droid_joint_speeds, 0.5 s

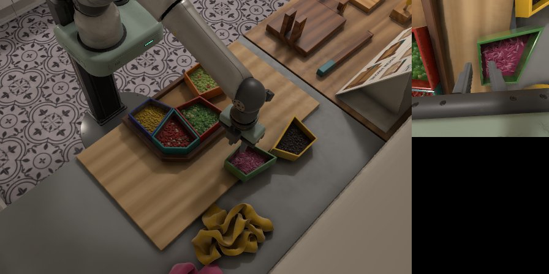R joints 7 44 12 74 -9 63 -90, 668 -2 940, 0 0 -100, 100 10 0, 26. Torso joints 493. Base. Camera 943 -435 1845, -34 37 -87, 70 72 3

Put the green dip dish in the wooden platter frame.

[0.00, 0.06, -0.01, 0.05, -0.01, -0.11, 0.01, 0.76, 0.000, 0.000, 0.000, 0.000]
